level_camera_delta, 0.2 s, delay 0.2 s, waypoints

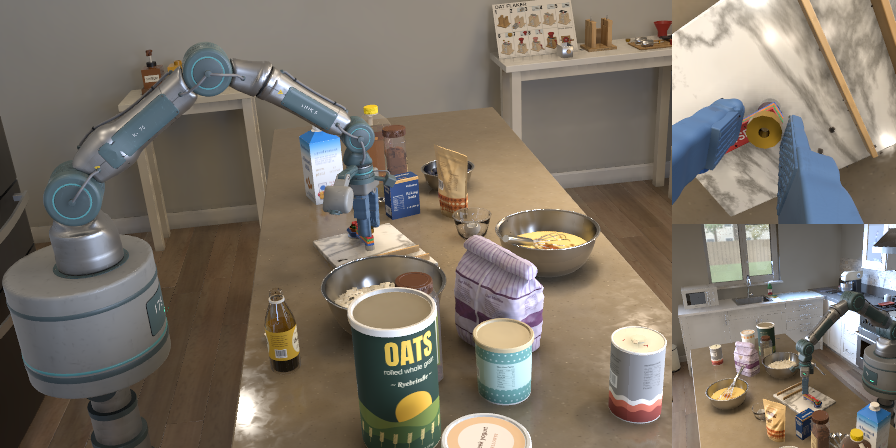R -3 782 1811, 0 100 0, -43 0 -90, 34. Base. Camera 853, -4 39 92, 100 10 0

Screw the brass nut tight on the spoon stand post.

R506500501500451500482 B500500500
